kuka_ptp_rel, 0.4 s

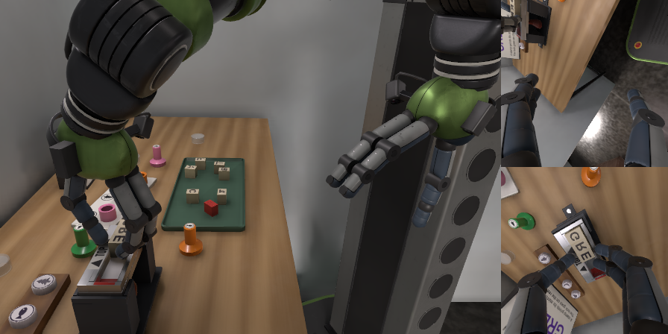R joints -46 24 56 -38 -83 -83, 479 105 102, -4 2 -100, -71 70 4, 27, tips 0 -23 145, 12 24 147, -12 19 145. L joints 1 -52 129 0 -87 -1, 189 222 156, 51 0 -86, -86 0 -51, 126, tips 0 75 145, 12 -74 147, -12 -74 147. Torso joints 814. Base. Camera 476 485 370, -36 -82 -44, -92 39 2

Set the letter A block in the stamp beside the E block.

R: PTP_REL {A1 -0.04, A2 -0.29, A3 1.19, A4 0.07, A5 -0.74, A6 -0.53}
R: GRIP(33.6)
R: SET_middle({middle_x 0.0, middle_y 1.3, middle_z 0.4})
